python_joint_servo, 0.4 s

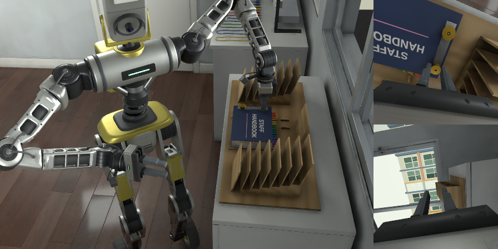R joints 66 55 -117 134 -64 -48 23, 374 -45 1020, 70 71 -1, 6 -7 -100, 30. L joints 53 126 -86 130 -91 56 -114, 167 473 949, 0 1 -100, -87 50 0, 24. Torso joints 467. Base. Camera 1224 -327 1894, -72 32 -62, 44 90 -5
right.servo_j([1.160, 0.968, -2.045, 2.332, -1.113, -0.843, 0.404])
right.gripper.move(0.030)
left.servo_j([0.920, 2.193, -1.493, 2.275, -1.589, 0.978, -1.989])
left.gripper.move(0.024)
torso.move(0.467)
base.move(0.000, 0.000, 0.000)

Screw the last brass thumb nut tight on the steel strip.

right.servo_j([1.158, 0.969, -2.045, 2.330, -1.118, -0.843, 0.408])
left.servo_j([0.919, 2.193, -1.492, 2.277, -1.584, 0.981, -2.847])
left.gripper.move(0.000)
torso.move(0.468)
